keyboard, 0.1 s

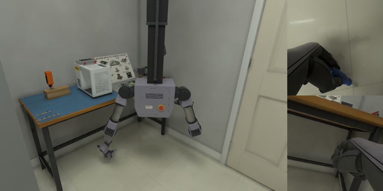R 246 800 1644, -59 79 16, -42 -47 78, 0, tips 33 78 95, 26 110 121, 5 40 64, -11 38 58, -27 36 55. L -352 1281 1485, 23 42 88, 16 -91 39, 18, tips 15 -28 124, 22 -59 126, 5 -63 125, -12 -43 56, -28 -40 51. Base. Camera 1353, 0 38 92, 100 -1 0

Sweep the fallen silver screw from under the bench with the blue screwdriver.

L> d3 s4 l1 x15
